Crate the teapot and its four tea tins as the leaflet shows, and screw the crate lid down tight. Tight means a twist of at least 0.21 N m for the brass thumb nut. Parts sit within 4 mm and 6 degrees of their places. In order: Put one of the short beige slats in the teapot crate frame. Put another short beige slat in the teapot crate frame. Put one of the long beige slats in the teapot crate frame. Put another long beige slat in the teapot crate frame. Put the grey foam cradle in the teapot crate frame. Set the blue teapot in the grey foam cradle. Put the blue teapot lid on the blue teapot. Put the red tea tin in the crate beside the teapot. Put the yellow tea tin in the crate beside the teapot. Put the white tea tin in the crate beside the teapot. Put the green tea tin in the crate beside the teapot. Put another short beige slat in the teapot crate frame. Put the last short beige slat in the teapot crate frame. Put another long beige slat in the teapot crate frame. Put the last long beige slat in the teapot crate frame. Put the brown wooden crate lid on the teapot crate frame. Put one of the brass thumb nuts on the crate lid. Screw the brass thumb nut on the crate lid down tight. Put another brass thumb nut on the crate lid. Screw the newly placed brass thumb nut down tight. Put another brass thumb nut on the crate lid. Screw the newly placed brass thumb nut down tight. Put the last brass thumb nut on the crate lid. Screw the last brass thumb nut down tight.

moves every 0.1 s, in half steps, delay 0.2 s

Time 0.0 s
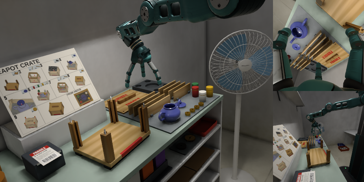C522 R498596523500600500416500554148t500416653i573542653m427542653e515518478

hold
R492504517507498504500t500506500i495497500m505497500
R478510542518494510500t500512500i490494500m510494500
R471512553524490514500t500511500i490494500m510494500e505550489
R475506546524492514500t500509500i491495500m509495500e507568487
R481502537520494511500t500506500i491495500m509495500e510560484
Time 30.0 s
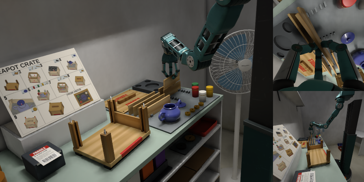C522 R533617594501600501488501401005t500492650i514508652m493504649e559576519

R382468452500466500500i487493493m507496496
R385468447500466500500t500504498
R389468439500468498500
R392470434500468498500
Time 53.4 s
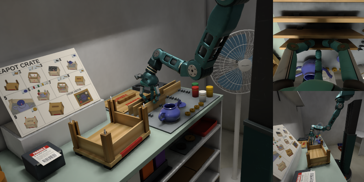C522 R506638555500600500596500528026t500479653i518510653m482511652e560583505

hold
Rt500504500i497498500m502499500
Rt500506500i495497500m504498500
Rt500506499i495497499m504498500
Rt500504499i496497499m504497500
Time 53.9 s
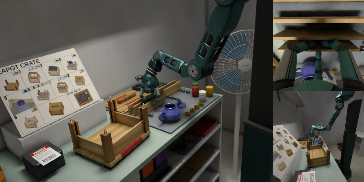C522 R506638555500600500596500528023t500481653i517510653m482510652e560583505

Rt500503499i496498499m503498499
Rt500509496i489493494m511494494
Rt500515492i481489488m519489488
Rt500515492i481489487m520488487
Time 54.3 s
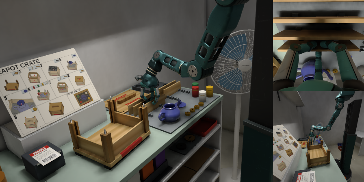C522 R506638555500600500596500528012t500486652i512507652m486508652e560583505

Rt500510495i486492491m519489488
Rt500507496i488494492m517490489
R500496500t500506497i490495493m516491490
R500478500t500505497i491496494m515492491
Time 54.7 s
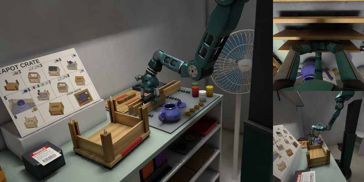C522 R506638555500600500596500528004t500492649i507504649m487508652e560583505

R498454500t500504498i492496495m514492492
R484424496500498498500i492497496
R467404490i492495495m513492492
R447394481499498498500m513492493
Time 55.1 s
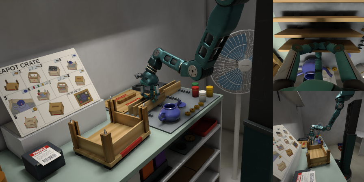C522 R506632555500600500596500528004t500492650i507504649m486508652e559582506

R434396474i492496495m513493493
R425396468499496498500
R420400463497496497500
R416408456497496497500
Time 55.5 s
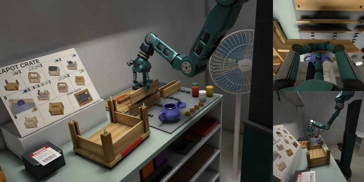C522 R494610551501600500596499529005t500492650i507504649m486508652e549576510

R414420447
R408438436498496500500
R404454426496496499500t500504498i493496496m512493494
R404462418497496497500
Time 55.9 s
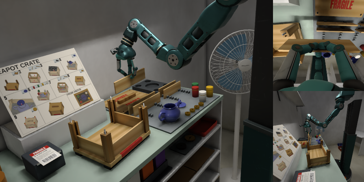C522 R476592541503600499595498532005t500492650i507504649m486508652e534567511

R407464413499496498500
R413464408498496500500
R419464405498496500500t500503498i494496496
R426464403498496500500
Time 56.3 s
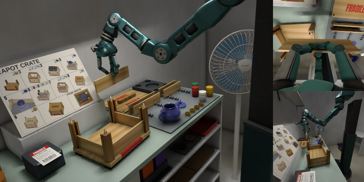C522 R456584523505600497594496535005t500492650i507504650m486508652e520557504

R432466402498496500500
R449472420498496500500
R468482445t500505497i492495495m513492492
R485490474m514492492
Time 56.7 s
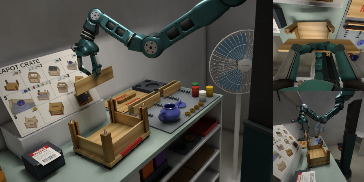C522 R440576501507600495592495538005t500492650i507504650m486508652e509547494

Rt500506497i491495494
R501498502i490494494m515491491
Rt500506497
hold
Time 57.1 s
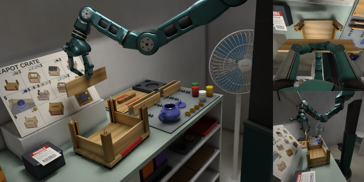C522 R438575498507600495592496538004t500492649i507504649m486508652e508546493

R500508500e500508500
R500524500e500522500
R500540500t500505497i491495494m514492492e500536500
R502550500e502546500
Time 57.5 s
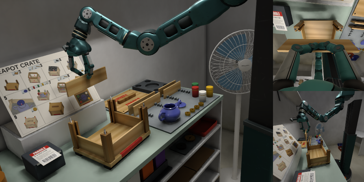C522 R438577498507600495592496538004t500492649i507504650m486508652e508548493

R502550500e502546500
R500544500e500542500
R500538500e498538500
R500536500e498538500
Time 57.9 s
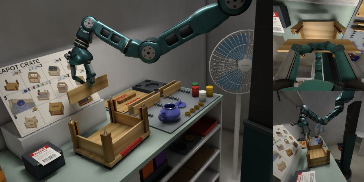C522 R438586498507600495592496538004t500492649i507504649m486508652e509558492

R500538500e500540500
R502540500e500540500
R502538500e500538500
R500528500e498532501
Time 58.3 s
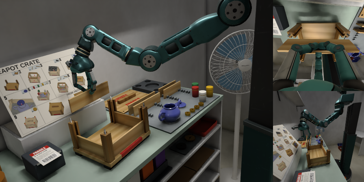C522 R438595498507600495592496538004t500492649i507504649m486508652e509566492

R500514500e496522501
hold
hold
hold
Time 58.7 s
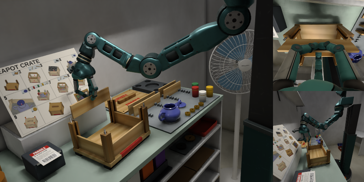C522 R438600498507600495592496538004t500492649i507504649m486508652e508571493

hold
R500506500495498503500
R501510502492498506500
R501512502492498506500
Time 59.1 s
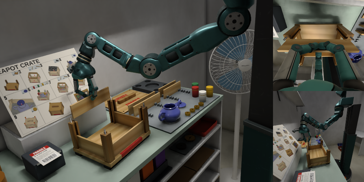C522 R438600498506600495592496539004t500492649i507504649m486508652e508571493

R500510500
R500508498
R502508499500502500500
R504506501502502499500
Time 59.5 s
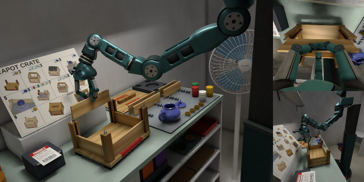C522 R438602498503600491592501540004t500492649i507504649m486508652e510573494

R503506505503500497500
R501504504503498497500
R500504502502500499500
R500504498504500499500
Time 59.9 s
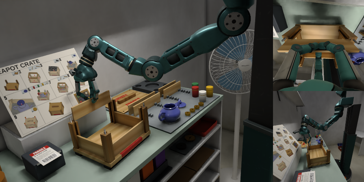C522 R439603498505600492592499539004t500492649i507504649m486508652e510573494

R502504499504498499500
R500502500502498499500
R500504502500500498500
R500504500500502498500
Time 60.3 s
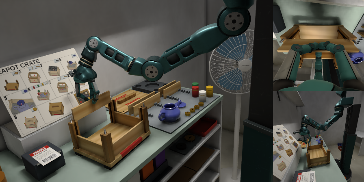C522 R439604498505600495592497540004t500492649i507504649m486508652e510573493

R500504498t500506497m515491491
hold
R500502500
hold
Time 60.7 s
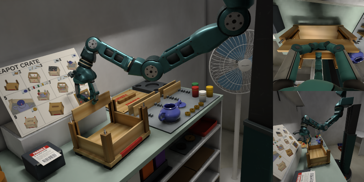C522 R439605498507600495592496539004t500492649i507504649m486508652e510573493

hold
R500520500
R500544500
R500564500500500502500m514492492
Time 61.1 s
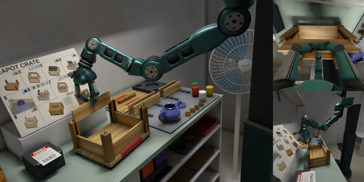C522 R439605498506600495592496539004t500492649i507504649m486508652e510574492

R500572500
R502580500
R500578500
R500568500
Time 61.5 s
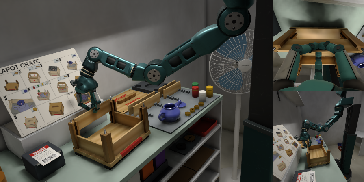C522 R439621498506600495592497539004t500492649i507504649m486508652e513579492

R500552500
R500530500
R500508500
hold
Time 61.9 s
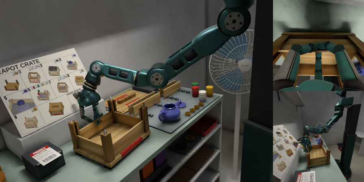C522 R439633498506600495592497539004t500492649i507504649m486508652e515581491

hold
Rt500505498i492495495
Rt500501499i496498497m510494494
Rt500493501i505503501m502499498
Rt500488503i511506503m496502501
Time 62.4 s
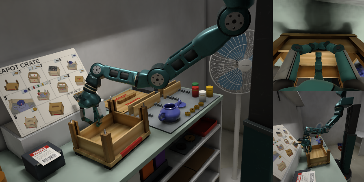C522 R439633498506600495592497539005t500492650i507504649m486508652e515582491

Rt500488503i511507503m496502501
Rt500492502i510506503m496503501
Ri504502501m498501500
Rt500499500
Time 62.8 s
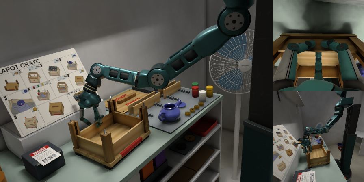C522 R439633498506600495592497539024t500480652i518510652m483510653e515582491

R500498500t500501500
R500488500t500501500i499499500
R500478500
R500472500
R500472500
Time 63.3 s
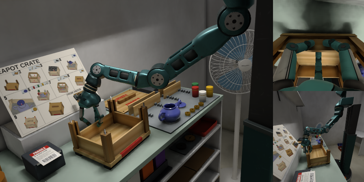C522 R439631498506600495592497539025t500479652i518511653m482510652e515581491

R500480500
hold
hold
hold
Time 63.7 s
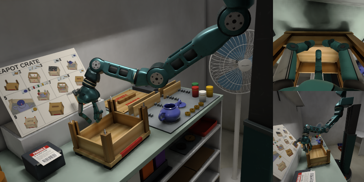C522 R439626498505600495592497539025t500479652i518510653m482510652e514581491

R501476513500502500500t500494500i505503500m495503500
R503450530502506500500t500489500i510506500m490506500
R508432561502512500500t500484500i514508500m486508500
R514426590502520500500t500483500i516509500m485509500
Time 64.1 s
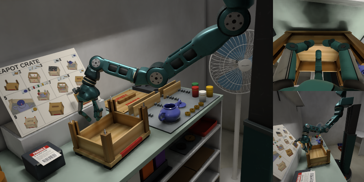C522 R439622501505600495593497538034t500474653i522513653m478513652e514580493

R518422609502524500500t500482500i516509500m484509500
R521424612502524499500t500484500i515509500m485509500
R528426611502524499500t500489500
R532432610502524499500
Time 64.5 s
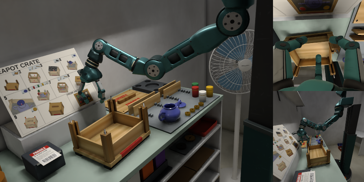C522 R442606522504600496597497523077t500452653i540523653m460523652e513573504

R539446616502526500500
R546460620502528500500
R554484621502528499500
R558502620504528499500
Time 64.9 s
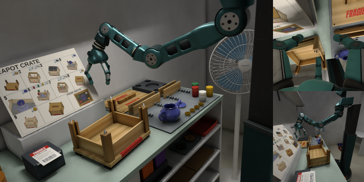C522 R450594546503600496600497503089t500447653i546526653m454526652e516565516

R565514618504528501500
R570518615504528501500
R577520610502528500500
R580518607502528500500
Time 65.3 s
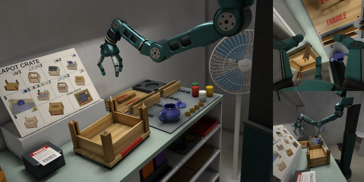C522 R464596571503600497598497483089t500447653i546526653m454526652e524564528

R585516604502528500500
R589516601504528501500
R595518596504528501500
R598518591504528501500
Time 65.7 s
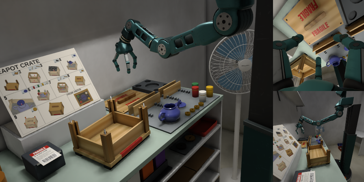C522 R484600595502600498592498461089t500447653i546526653m454526652e534563537

R601516587502528500500
R606516582502528500500
R609518577502528500500
R607518568502526500500
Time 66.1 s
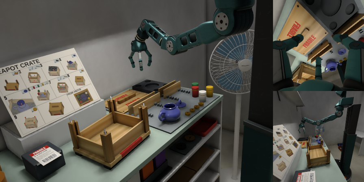C522 R506604613501600499582499443089t500447653i546526653m454526652e546562545

R584512552502522500500
R560508534502514500500
R529504517502508500500
R509502504
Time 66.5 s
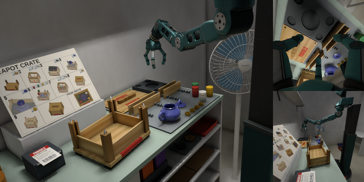C522 R521606623500600499574500432089t500447653i546526653m454526652e555560550

hold
hold
hold
hold
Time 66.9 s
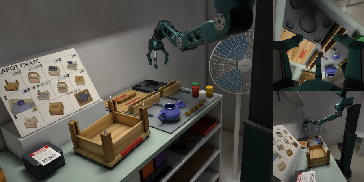C522 R522606623500600500573500431089t500447653i546526653m454526652e556561550

R500508500e498508500
R500520500e500522500
R500536500e500536500
R500546500e500544500
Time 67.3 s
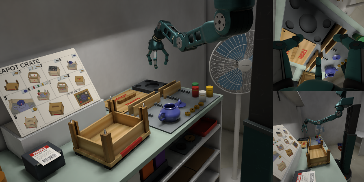C522 R523609623500600500573500431089t500447653i546526653m454526652e556563550

R500554500e500546498
R500550500e500544498
R500542500e498542500
R500542500e498544500
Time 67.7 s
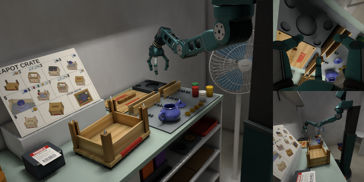C522 R523619623500600500573500431089t500447653i546526653m454526652e556572550

R500544500e498546500
R500548500e500546500
R500542500e500544500
R500542500e500544500
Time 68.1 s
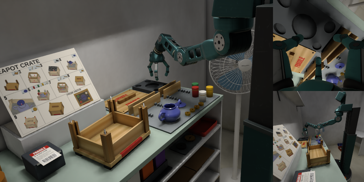C522 R522628623500600500573500431089t500447653i546526653m454526652e556582550

R500538500e498544500
R500528500e498538501
R500512500e498520500
hold
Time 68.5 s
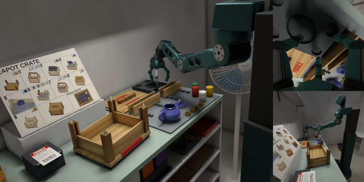C522 R523637624500600500573500431089t500447653i546526653m454526652e556591550

hold
hold
hold
R498520501
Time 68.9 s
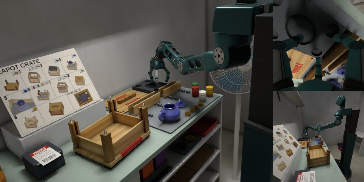C522 R523636623500600500573500431089t500447653i546526653m454526652e556591550

R500538502500498500500
R500546502
R500540502
R500524502
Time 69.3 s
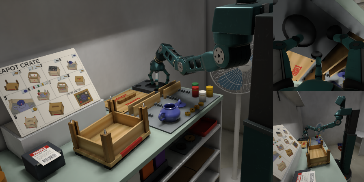C522 R522644624500600500573500432089t500447653i546526653m454526652e556592550

hold
hold
Rt500503500i498499500m503499500
Rt500508500i493496500m507496500
Rt500512500i490494500m510494500
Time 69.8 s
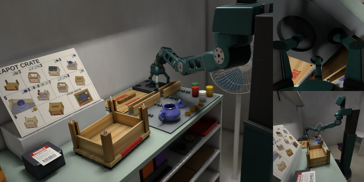C522 R522645624500600500573500432089t500447653i546526653m454526652e556592550

Rt500512500i490494500m510494500
Rt500512500i490494500m510494500
Rt500513500i489494500m510494500
Rt500513500i489494500m499500500
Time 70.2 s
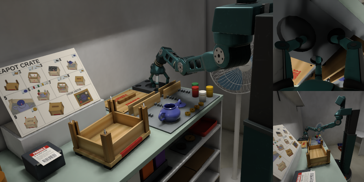C522 R522645624500600500573500432066t500460653i537521653m464521652e556592550

Rt500513500i500500499
Rt500513500
Rt500502499i493496498m507496499
Rt500508495i480488494m520489495
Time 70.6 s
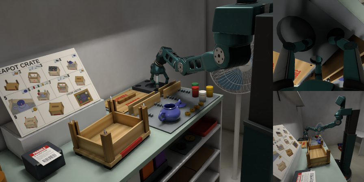C522 R522645624500600500573500432052t500478653i534520653m464521653e556592550

Rt500517489i467481485m533481486
Rt500523486i460477478m539477479
hold
Rt500520488
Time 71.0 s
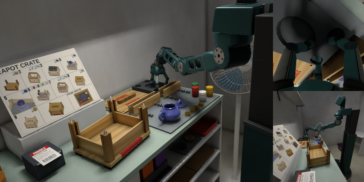C522 R522645624500600500573500432047t500481650i532518652m466520652e556592550

hold
Rt500519489
Ri461478478
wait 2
R500498500
R500488500e500492498
R500476500e500478498
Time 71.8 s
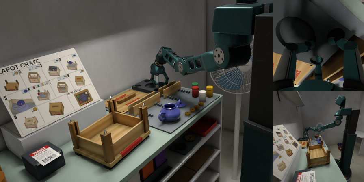C522 R522645624500600500573500432046t500482649i532518652m466520652e556592550

R500464502e500464498
R500458500e500460500
R500448500t500518490i461478478m539478479e500458500
R500450500e500458500
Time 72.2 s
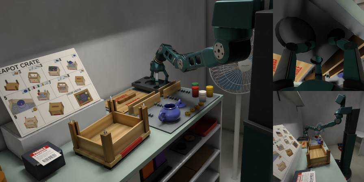C522 R522639624500600500573500432046t500482649i532518652m466520652e556585550

R500454500i460479478m539479479e500458500
R500456500i460479477m539479479e500458500
R500460500i460479477m540479479e500460500
R500460500i460479477m540479478e500460500
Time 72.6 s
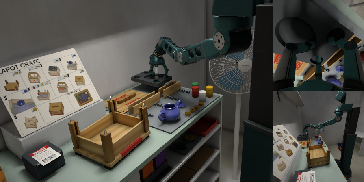C522 R522627624500600500573500432046t500482649i532518652m466520652e556576550

R500460500i460479477m540479478e500460500
R500460500i460479477m540479478e500462500
R500462500i460479477m540479478e500464500
R500466500i460479477m540479478e500464498
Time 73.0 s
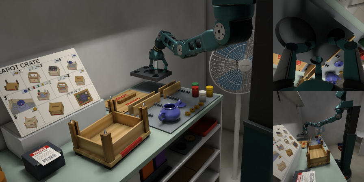C522 R522619624500600500573500432046t500482649i532518652m466519652e556568550

R500460500t500517491i460479477m540479479e500462500
R500462498i460479477m540479479e500462498
R500460500i460479477m540479479e500460498
R500462500i460479477m540479479e500460500
